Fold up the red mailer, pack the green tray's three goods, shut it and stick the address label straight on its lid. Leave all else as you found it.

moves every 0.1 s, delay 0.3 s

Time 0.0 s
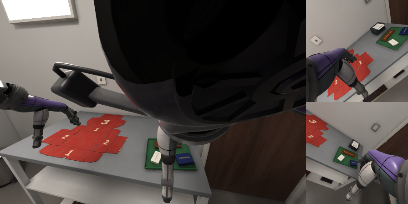C520 R512542285500600500529500596096t515488623i521606624m504606625r487607622e581494258 L425551318500600500471500404096t515512623i521394624m504394625r487393622e383556257 E517520

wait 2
B500503500
B501506501
B501508501
B501510502
B501513502
B502516502
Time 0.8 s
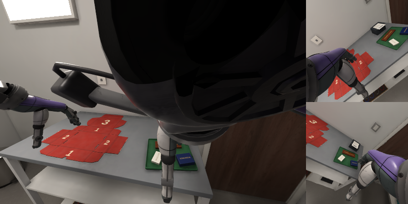C520 R512542285500600500529500596096t515488623i521606624m504606625r487607622e581494258 L425551318500600500471500404096t515512623i521394624m504394625r487393622e383556257 E517520

B503519502
B503521503
B502522503
B502524503
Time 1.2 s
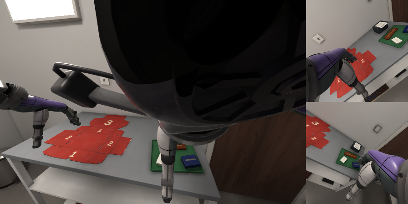C520 R512542285500600500529500596096t515488623i521606624m504606625r487607622e581494259 L425551318500600500471500404096t515512623i521394624m504394625r487393622e383556257 E517520

B503527503
B504529504
B504531504
B504532504
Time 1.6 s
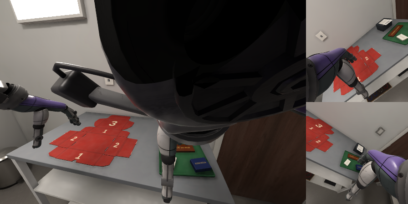C520 R512542285500600500529500596096t515488623i521606624m504606625r487607622e581494259 L425550318500600500471500404096t515512623i521394624m504394625r487393622e383556257 E517520

B504534505
B504536505
B504537505
B504537505
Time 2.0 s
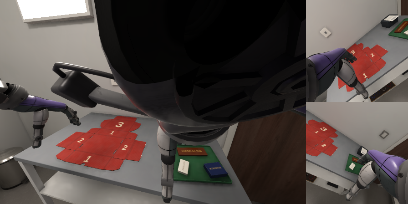C520 R512542285500600500529500596096t515488623i521606624m504606625r487607622e581494259 L425550318500600500471500404096t515512623i521394624m504394625r487393622e383556257 E517520

B504538505
B504539505
B505540505
B505540506
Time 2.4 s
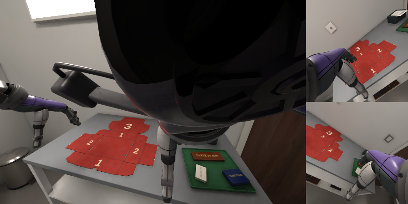C520 R512542285500600500529500596096t515488623i521606624m504606625r487607622e581494258 L425551318500600500471500404096t515512623i521394624m504394625r487393622e383556257 E517520

B505540506
B504540505
B504540505
B504540505
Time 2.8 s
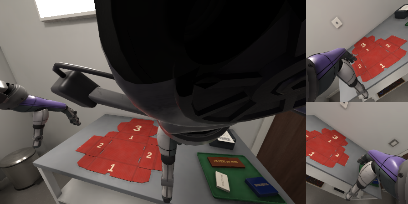C520 R512542285500600500529500596096t515488623i521606624m504606625r487607622e581494258 L425551318500600500471500404096t515512623i521394624m504394625r487393622e383556257 E517520

B505539505
B505538505
B504538505
B504537505
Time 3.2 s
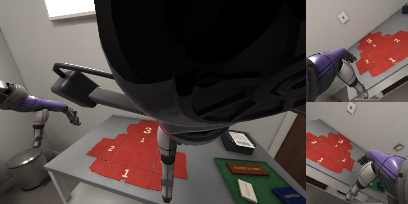C520 R513542285500600500529500596096t515488623i521606624m504606625r487607622e581494258 L425551318500600500471500404096t515512623i521394624m504394625r487393622e384556257 E517520

B504536505
B504535505
B504533505
B504531504
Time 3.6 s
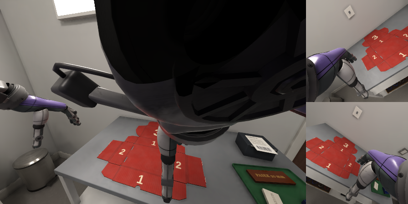C520 R512542285500600500529500596096t515488623i521606624m504606625r487607622e583494258 L425551318500600500471500404096t515512623i521394624m504394625r487393622e385556256 E517520

B503530504
B503527504
B503526503
B503523503
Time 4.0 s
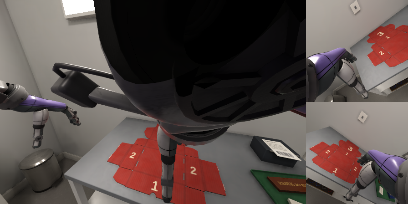C520 R512542285500600500529500596096t515488623i521606624m504606625r487607622e581494258 L425551318500600500471500404096t515512623i521394624m504394625r487393622e383556257 E517520

B503521503
B502519503
B502517502
B501514502
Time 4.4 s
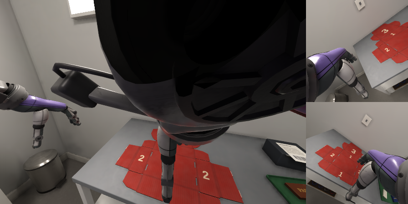C520 R512542285500600500529500596096t515488623i521606624m504606625r487607622e581494258 L425551318500600500471500404096t515512623i521394624m504394625r487393622e383556257 E517520

B501511501
B501509501
B501506501
B501503501
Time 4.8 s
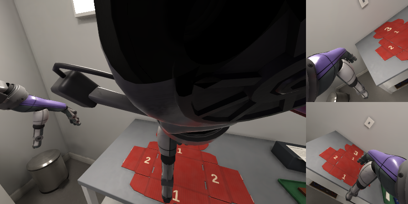C520 R513542285500600500529500596096t515488623i521606624m504606625r487607622e581494258 L425551318500600500471500404096t515512623i521394624m504394625r487393622e383556257 E517520

hold
hold
hold
hold
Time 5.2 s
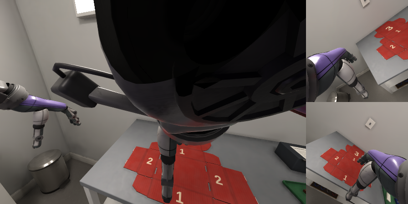C520 R512542285500600500529500596096t515488623i521606624m504606625r487607622e581494258 L425551318500600500471500404096t515512623i521394624m504394625r487393622e383556257 E517520

hold
E497505
E492513
E491515
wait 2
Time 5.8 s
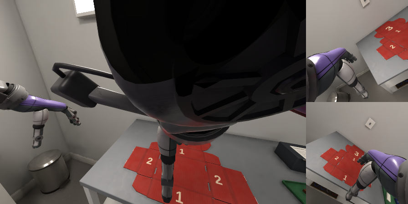C520 R512542285500600500529500596096t515488623i521606624m504606625r487607622e581494259 L425551318500600500471500404096t515512623i521394624m504394625r487393622e383555256 E517520

hold
hold
hold
hold
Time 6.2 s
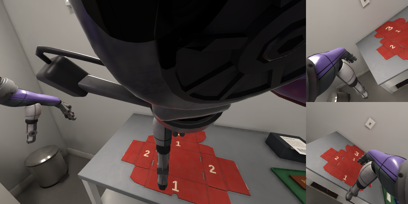C523 R510541286500600500526500597096t515488623i521606624m504606625r487607622e580492261 L422549316500600500474500403096t515512623i521394624m504394625r487393622e382554253 E515523

hold
R500498500e500504504 L500498500
R500491499e498509512 L500491500e501494502
R500484500e497508515 L500483500e502488503
R500481500e496504513 L500481500e502484502
R500485500e496503510 L500485500500500500500e501487501
R500493501e497507508 Le501494501
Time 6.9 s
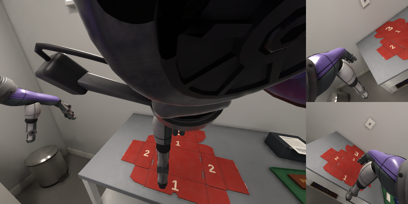C523 R511540286500600500526500597096t515488623i521606624m504606625r487607622e579497266 L422549316500600500474500403096t515512623i521394624m504394625r487393622e383553254 E515523

R500499501e497507505
Re499504502
hold
hold
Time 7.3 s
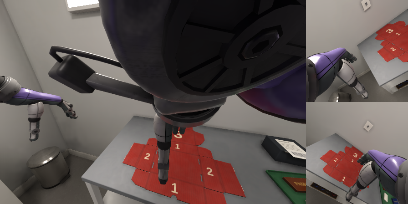C523 R511541287500600500526500597096t515488623i521606624m504606625r487607622e578505270 L423549317500600500474500403096t515512623i521394624m504394625r487393622e384556256 E515523

hold
L501500501
L503502502499502500500
L506504503499504499500e502502503
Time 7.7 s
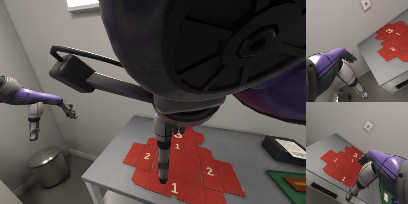C523 R511541287500600500526500597096t515488623i521606624m504606625r487607622e578505270 L423549317500600500474500403096t515512623i521394624m504394625r487393622e383555256 E515523

L509506505499506498500e504506506
L512508507499509498500e505506508
L516511509499511498500e506506510
L521512511499513497500e506506510
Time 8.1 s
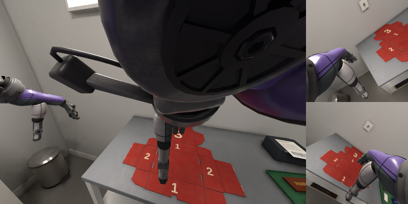C523 R511541287500600500526500597096t515488623i521606624m504606625r487607622e578505270 L425551319501600499469499405096t515512623i521394624m504394625r487393622e384556257 E515523

L524512511499515496500e508506513
L528513512499517496500e509507514
L532514513500518496500e510506516
L536514513500519496500e512505519
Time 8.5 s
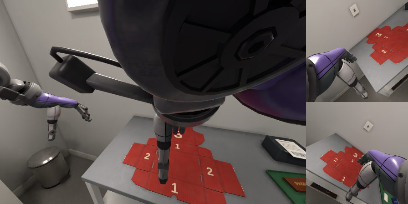C523 R511541287500600500526500597096t515488623i521606624m504606625r487607622e578505270 L434556323505600496452499412096t515512623i521394624m504394625r487393622e387559262 E515523

L538514512500520496500e512504519
L539512511501519495500e513502519
L541512510502519496500e514501520
L542511509503520497500e514499520
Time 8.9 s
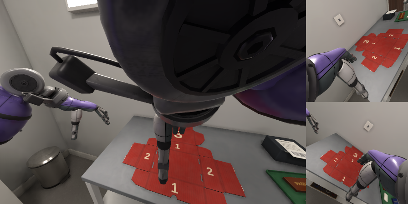C523 R511541287500600500526500597096t515488623i521606624m504606625r487607622e578505270 L446561327508599494432501427096t515512623i521394624m504394625r487393622e390560267 E515523

L540511507503519497500e514496519
L540511506503518497500e514494519
L536510505503516498500e514493518
L533509505504515499500e513491517
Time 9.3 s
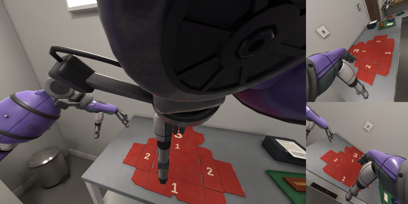C523 R511541287500600500526500597096t515488623i521606624m504606625r487607622e578505270 L466566332511599494412507453096t515512623i521394624m504394625r487393622e398559279 E515523

L530509504504513500500e512490515
L526508503504511500500e510489513
L521507503504510501500e509489511
L517507503503508501500e508490509
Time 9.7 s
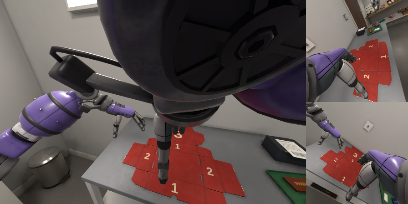C523 R511541287500600500526500597096t515488623i521606624m504606625r487607622e578505270 L481571334511599496404510475096t515512623i521394624m504394625r487393622e404556286 E515523

L514506503503506501500e506491507
L511505502502505501500e505493506
L507503501501504500500e503494504
L504502501501502500500
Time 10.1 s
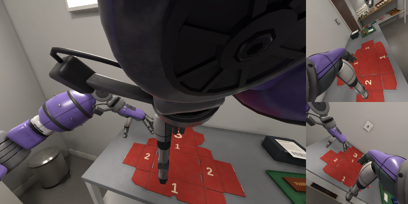C523 R511541287500600500526500597096t515488623i521606624m504606625r487607622e578505270 L489574336509600500401509487096t515512623i521394624m504394625r487393622e407551290 E515523

hold
hold
hold
hold
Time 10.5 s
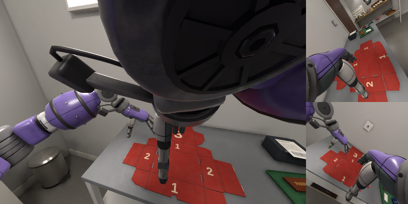C523 R511541287500600500526500597096t515488623i521606624m504606625r487607622e578505270 L491575336509600501401509491096t515512623i521394624m504394625r487393622e409550292 E515523

R499501499499500501500
R498503497497500503500
R497506494494501505500e504502499
R495509491491501507500e506502498
R493510487488502510500e507504498
R491511483484503513500e510507498
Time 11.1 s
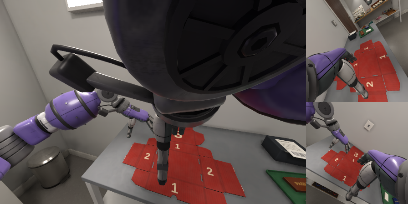C523 R510542286497600497526504597096t515488623i521606624m504606625r487607622e579506270 L491575336509600501401509491096t515512623i521394624m504394625r487393622e409550292 E515523

R489510479482504515500e513508497
R487508476478506518500e514510496
R484504472475508520500e516510495
R483498471472511522500e518512494
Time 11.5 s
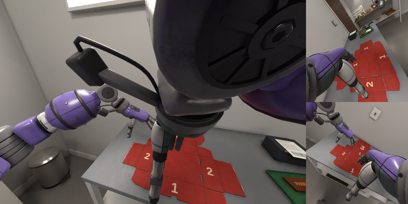C523 R506546279481596478527527593096t515488623i521606624m504606625r487607622e583508269 L491575336509600501401509491096t515512623i521394624m504394625r487393622e409550292 E515523

R481490469468513524500e519514493
R480481471465516525500e518514492
R480472476462519525500e519515491
R481462483457522526500e520518490
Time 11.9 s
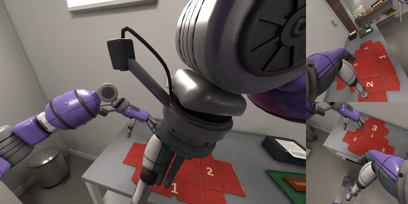C523 R498546266450571450524567570096t515488623i521606624m504606625r487607622e590513267 L491575336509600501401509491096t515512623i521394624m504394625r487393622e409550292 E515523

R485453494454524526500e520517488
R490447508451526526500e521519486
R497444523447528525500e522519485
R506448538445528524500e521519483
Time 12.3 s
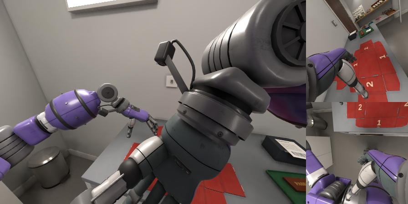C523 R488530257417513445505599516096t515488623i521606624m504606625r487607622e599520263 L491575336509600501401509491096t515512623i521394624m504394625r487393622e408550292 E515523

R516453552443529523500e520517481
R526464565440529523500e520520480
R537478572439528522500e518517479
R546497576438527522500e517517478
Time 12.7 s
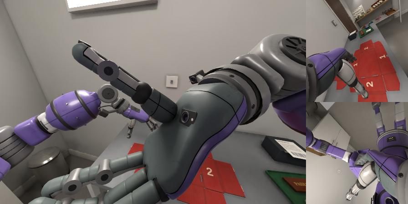C523 R487508267409461488469584455096t515488623i521606624m504606625r487607622e605525258 L491575336509600501401509491096t515512623i521394624m504394625r487393622e408550292 E515523

R554516575437527522500e516517477
R560532571438527522500
R565543567443529520500
R566548561452530515500e507514487
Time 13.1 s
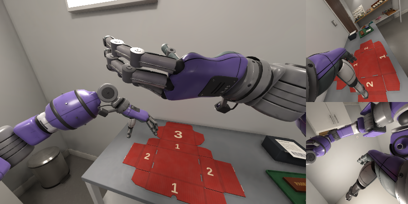C523 R505499304439465571424500435096t515488623i521606624m504606625r487607622e615533246 L491575336509600501401509491096t515512623i521394624m504394625r487393622e408550292 E515523

R565553552459529508500e503514493
R561558538462525503500e501514496
R556561523463520501500e501513496
R547562508463515500500e500513498
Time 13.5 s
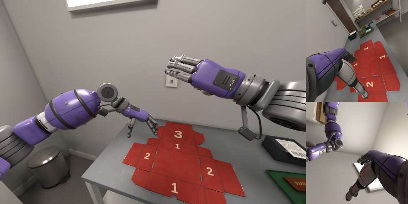C523 R534519332479523595415447494096t515488623i521606624m504606625r487607622e618539240 L491574336509600501401509491096t515512623i521394624m504394625r487393622e408550292 E515523

R538559496464510500500e500511498
R529552486467506501500e500508498
R523544479470502501500e501508496
R517537475473499502500e500507498
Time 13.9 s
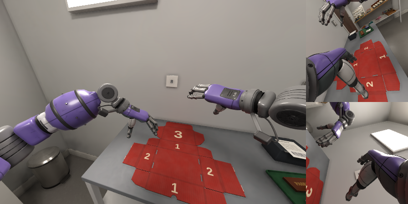C523 R557547340501570571421457544096t515488623i521606624m504606625r487607622e618544239 L491575336509600501401509491096t515512623i521394624m504394625r487393622e408550292 E515523

R512530474476498503500e500507498
R508524475479497503500e500506498
R506518477482496503500e499505500
R505512480485496503500
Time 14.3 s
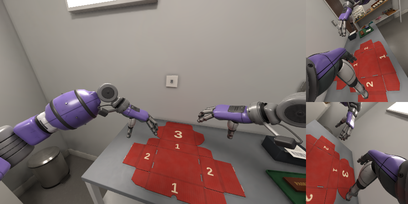C523 R566566329500594535422478559096t515488623i521606624m504606625r487607622e619548237 L491575336509600501401509491096t515512623i521394624m504394625r487393622e408550292 E515523

R503509483489496503500
R502506488492497502500 L500500500
R501503493495498501500
R500501497
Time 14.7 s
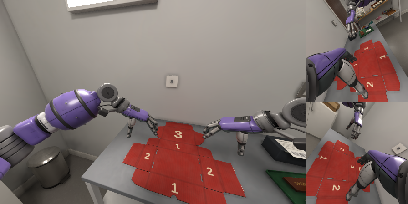C523 R568573319495599513420488559096t515488623i521606624m504606625r487607622e619549236 L491575336509600501401509491096t515512623i521394624m504394625r487393622e409550292 E515523

hold
hold
hold
Rm500497500
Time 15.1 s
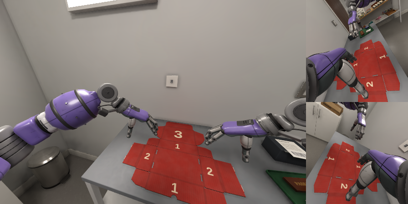C523 R568575315493600505419491557096t515488623i521606624m504606625r487607622e619549236 L491575336509600501401509491096t515512623i521394624m504394625r487393622e409550292 E515523

Ri498500500m500480498r500487501
Ri496500500m500453483r500460494
Ri495500500m502444459r502439468
Rm502461454r503449451
Ri498500500m502484467r503476453
hold
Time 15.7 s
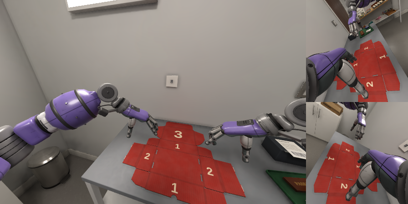C523 R568575316493600505419491557079t515488623i517606624m504559608r487564614e619549236 L491575336509600501401509491096t515512623i521394624m504394625r487393622e409550292 E515523

hold
R501513491501500502500t500501500i500499500m500500499r500500497 L519509499500505501500t500499500i500501500m500501500r500501500
R502527481502500503500t500506501i500493501 L538519498500509503500t500497501i500502501r500504500
R504533477503500504500t500511501i500489501 L547523497500510504500t500485503i500508502m500505500
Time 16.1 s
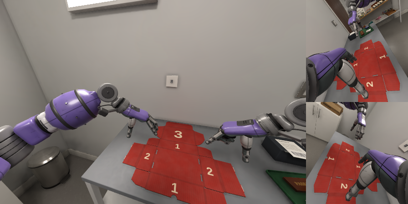C523 R568575316493600505419491557071t515488623i516605624m506543575r490540568e619549236 L491575336509600501401509491096t515512623i521394624m504394625r487393622e409550292 E515523

R503533478503499505500t500514500i500486498 L547522497501510503500t500498501i500502501m500503500
R502533480503499504500t500513495i500486491 L544522497501510503500
R502534482502500503500t500512489i500486484 L542525497501509503500e539506513
R502536485501500503500t500512484i500489486 L535533497501508503500
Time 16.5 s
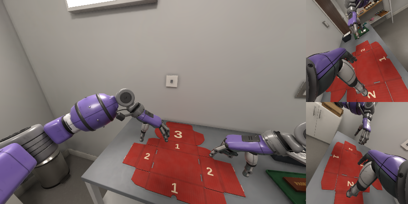C523 R569587307487599509419484557054t515499624i516593625m506543574r490540566e622554224 L508583335504600500400504505089t515503625i521400626m504397625r488397622e424554300 E515523

R501537490501500502500t501510487i501490492 L525541498501506502500
R500538495501500501500t501512492i501490497 L513547499
R500535499t501511497i501494499 L503545500
R500522500t501511499i501495500 L499528500
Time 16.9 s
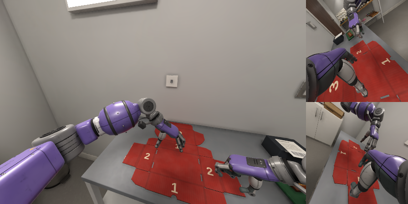C523 R570600301483598511420480556032t516513611i516578609m506543574r490540566e623556216 L522595334500600500401500516096t515509624i521398625m504397625r488397622e435557303 E515523

R500508500t500504500i500499500 L500510500
Rt500499499i501495498m500500499r500500499 L500500500
Rt499494500i500498500m500501500r499500500
Rt500501500i500497500m500501500r500500501
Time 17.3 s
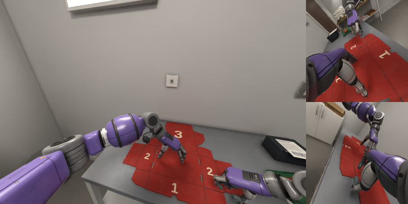C523 R570612300483598512420479556015t517526606i517569608m506543574r490540566e622561214 L524610334500600500402500517096t515509624i521398625m504397625r488397622e439565301 E515523

Ri500499501m500500501r500500501 L500500500
Rt501504500
Rt501504499i501495499m500500499r500500499
Rt500501500i500499500m500500499r500500499 L500503500
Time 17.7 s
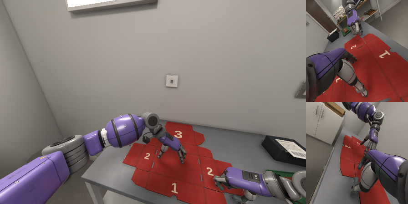C523 R570612301483598512420479556014t517526606i517566608m506544574r490540566e622561214 L524610334500600501402500517096t515509624i521398625m504397625r488397622e439565301 E515523

Rt500503499i500497499 L500510499
Rt500500501i499502500m500500501 L501514499
Rr500500501 L501512500
L500509500
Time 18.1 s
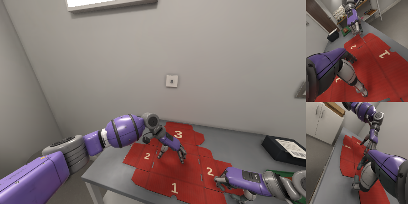C523 R570612301483598512420479556010t517529606i518564607m506544574r490540566e622561215 L524611334500600501402500517096t515509624i521398625m504397625r488397622e439566301 E515523

Rt500499500 L499510500
L499512500
hold
hold
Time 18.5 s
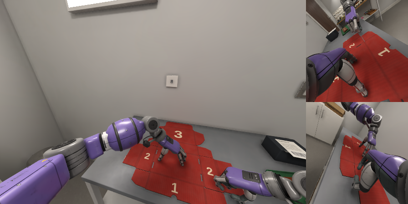C523 R570612301483598512420479556011t517529607i517565607m506544574r490540566e622561215 L525614334502600501402501517096t515509624i521398625m504398624r488397622e440568301 E515523

Lm499499502 E499502
Lt500498501 E489517
Lm499498502 E473544
E455573
E447587
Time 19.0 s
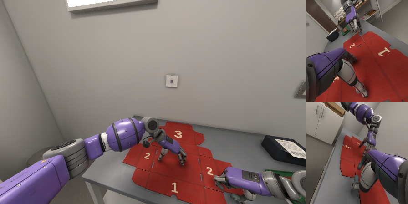C524 R569611301483598512419479555011t517528607i517565607m506544574r490540566e622560216 L524614335502600501401502517096t515510624i521398625m505399624r488397622e439567300 E515524

Lt500497501m498498502 E451581
Lm498497502 E467554
hold
Lt500497501
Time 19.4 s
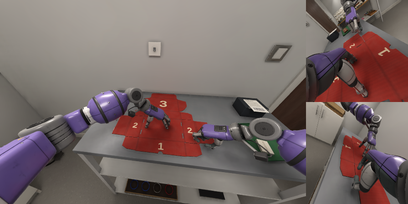C542 R553603316481598508410479538011t517528607i517565607m506544574r490540566e622552242 L502606340502600502400502497096t515510624i521398625m505399625r488397622e425560289 E503543

L499511499498500503500t500497501
hold
Lt500497501
Lm498496501
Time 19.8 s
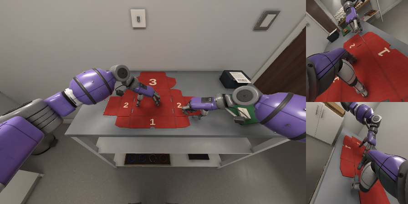C548 R547601320481598507408479533011t517528607i517565607m506544574r490540566e620550251 L495604341503600502400503491096t515509624i521398625m504398626r488397622e422558286 E500548

R500502501 L499512500
R500509501 L499515500t501497501e503499501
R499517501 L500517500
R498518501 L499518500
R498516501 Lt501496501
R496509502
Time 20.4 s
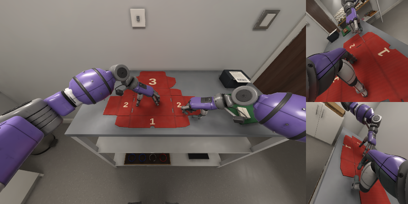C548 R547604320481598507408479533011t517528607i517565607m506544574r490540566e620552251 L495604341503600502400503491096t515509624i521398625m504398626r488397622e422557286 E500548

R494504502 Lm498495500
R492504502 Lt500494501i500501500m499499500
R493502501 Lt500492502i500503501m500501500
R493494501 Lt500493502
